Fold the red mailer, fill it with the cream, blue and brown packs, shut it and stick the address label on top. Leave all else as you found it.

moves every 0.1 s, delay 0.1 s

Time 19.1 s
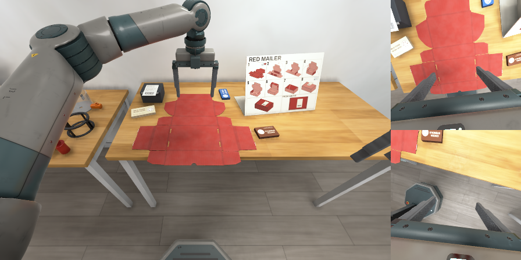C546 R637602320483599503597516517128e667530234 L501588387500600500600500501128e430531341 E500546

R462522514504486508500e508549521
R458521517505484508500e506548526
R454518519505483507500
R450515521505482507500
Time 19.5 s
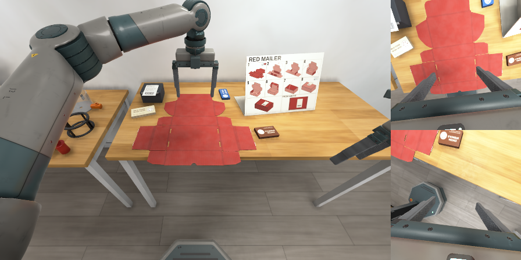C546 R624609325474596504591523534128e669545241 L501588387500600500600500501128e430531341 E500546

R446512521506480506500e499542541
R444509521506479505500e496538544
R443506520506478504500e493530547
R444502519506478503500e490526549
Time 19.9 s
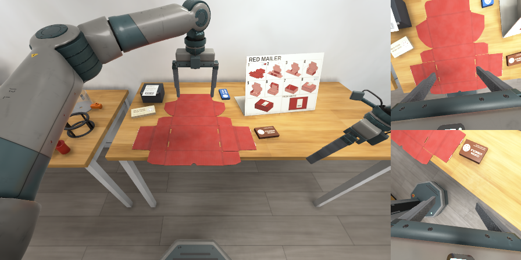C546 R607613332467594503579526555128e668558255 L501588387500600500600500501128e430531341 E500546

R445499517506477501500e488519551
R447497514505477500500e486514551
R450495511505477498500e485506550
R454493508504477497500e483500550
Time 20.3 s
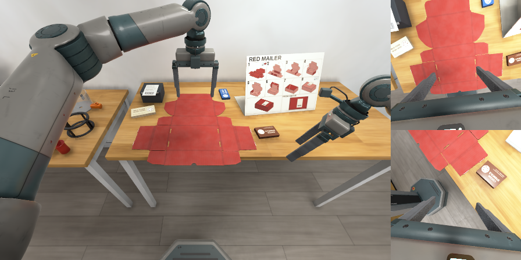C546 R589613337466594500561522576128e664563271 L501588387500600500600500501128e430531341 E500546

R457491506504478496500e483495547
R461490505504479495500e482491545
R466489504504479494500e480487544
R470489503504480492500e481484541
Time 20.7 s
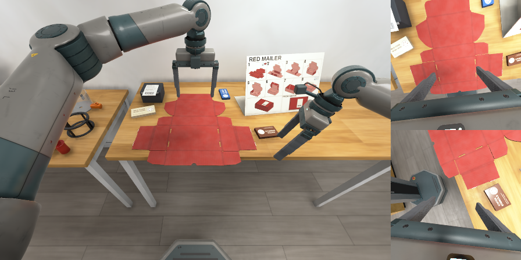C546 R576610339472596496542516590128e658561286 L501588387500600500600500501128e430531341 E500546

R474489503504481492500e479481539
R477489502504482491500e480479535 Le503501501
R480488502504483491500e480477531 Le502500501
R483489501504485491500e481477528
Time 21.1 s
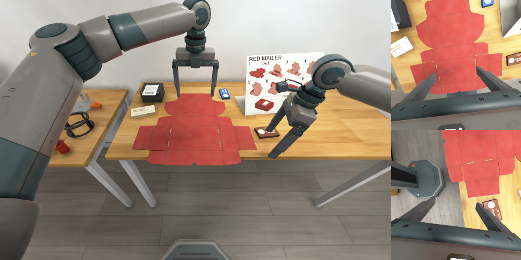C546 R568607340482598496523508597128e651554298 L501588387500600500600500501128e430531341 E500546

R486489501503487492500e481476525
R489490501503488492500e482478522
R492490500503489492500e486479517
R493491500503491493500e486481515
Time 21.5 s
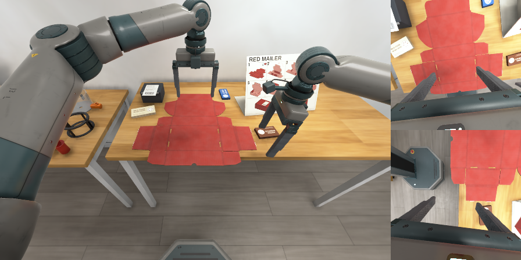C546 R565604341492600498509503600128e646546305 L501588387500600500600500501128e430531341 E500546

R495492500502492494500e487484513
R496493500502494495500e488487511
R497495500501495496500e492490508
R498496500501497497500
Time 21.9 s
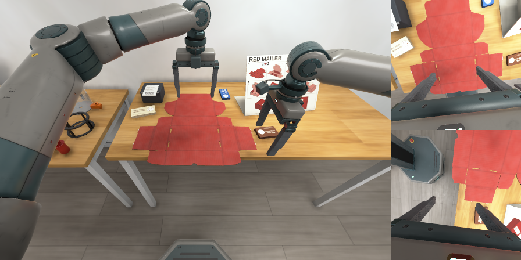C546 R563602341498600500501500600128e642541308 L501588387500600500600500501128e430531341 E500546

hold
R499498499
hold
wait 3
R498497498
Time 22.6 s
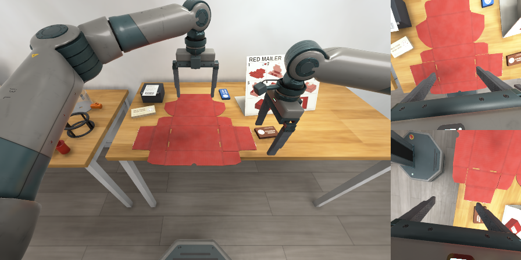C546 R563602341500600500499500600128e642540309 L501588387500600500600500501128e430531341 E500546

hold
hold
hold
hold
R487514503500496500460 L493504494501508499500
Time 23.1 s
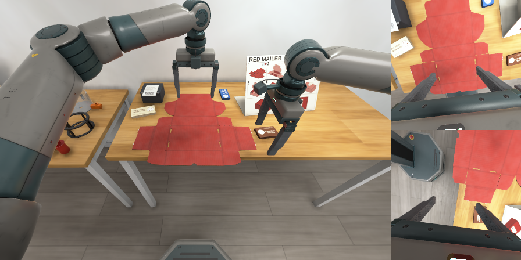C546 R563601341500600500499500600128e642540309 L501588387500600500600500501128e430531341 E500546

R477529507500492500460 L487509490501516499500
R474545508500489500460 L481514486502522498500
R479553508500488500460 L480516486501524498500
R488558505501488500460 L481515485502525498500
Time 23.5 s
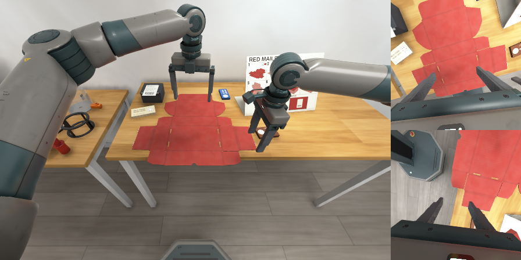C546 R557613343500600499489501599051e637546315 L497592383502600501598499481128e422534340 E500546

R494556503501488500460e494528508 L482515484501525498500
R498540501501492500460e496520504 L482516484501525499500e473512495
R499521500 L481516485501524499500
L482517486502524498500
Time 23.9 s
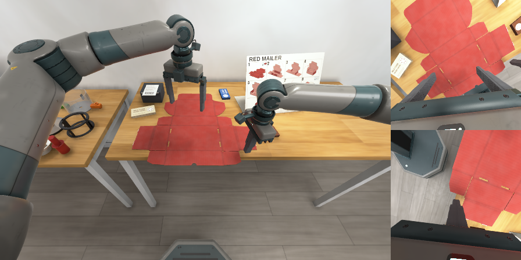C546 R555628345500600500479500598000e635553317 L491597379504600502588498453128e413538338 E500546

L483519486502524498500
L484520487502525498500
L486521488501525498500
L486523490501525498500
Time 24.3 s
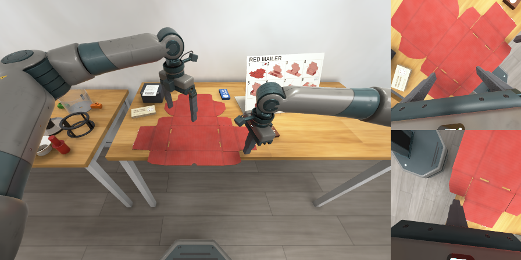C546 R555629345500600500479500598000e635554317 L486604375507600503572497430128e405544336 E500546

L488523490501525498500
L489524491502524498500
L491525492502524499500
L492526494502524499500
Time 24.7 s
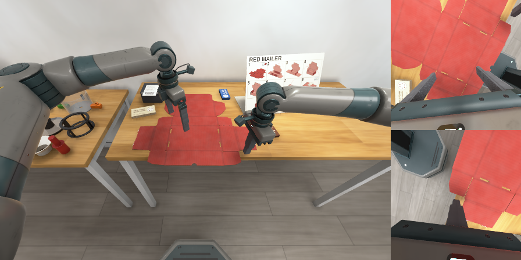C546 R555629345500600500479500598000e635554317 L483612372510599503549498413128e399550334 E500546

L494527495502525498500e491517496
L495527496502525498500
L496527496502525498500
L497527497502524498500
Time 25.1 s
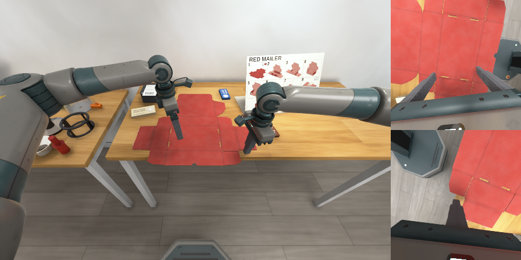C546 R555629345500600500479500598000e635554317 L481621371512599502522499402128e396556333 E500546

L498526498501523498500
L499518499501516499500
hold
L500502499501503500500
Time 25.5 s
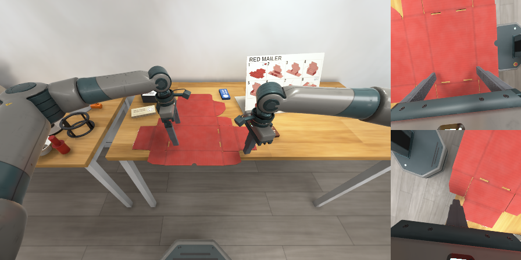C546 R555629345500600500479500598000e635554317 L481628370514599500502500400128e395560332 E500546

hold
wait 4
R500499500 L499498498
hold
hold
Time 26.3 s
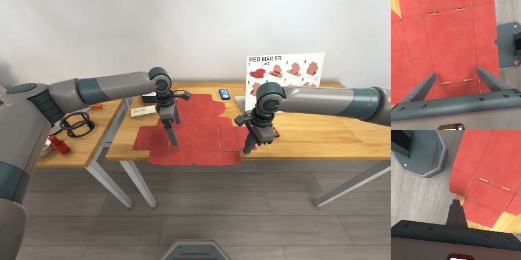C546 R555629345500600500479500598000e635554317 L480629370514599500501500400128e395560332 E500546

hold
R499511499 L500511500
R498521499 L500523501
R497525499500499500500 L500531501
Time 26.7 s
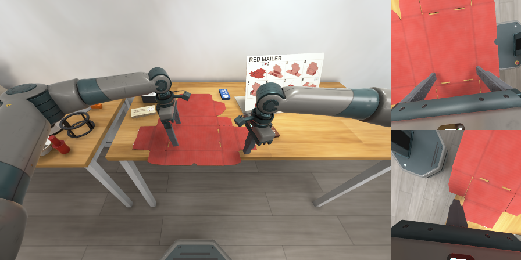C546 R555631345500600500479500598000e635556317 L480631370514599500501500400128e395562332 E500546

R496519500 L500530501500500499500
R493510499 L500520499
R490504499
R491502501
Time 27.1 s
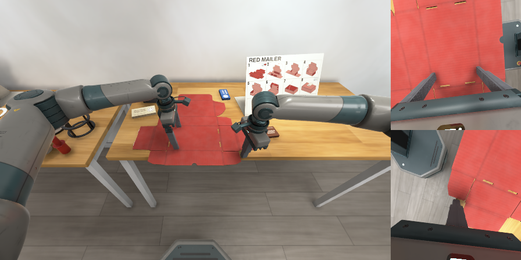C546 R553637346500600500478500598000e633559320 L480635372514599500501500400128e395565333 E500546

R494500501
R495498501
R495495501501500501500
R494490501508501502500
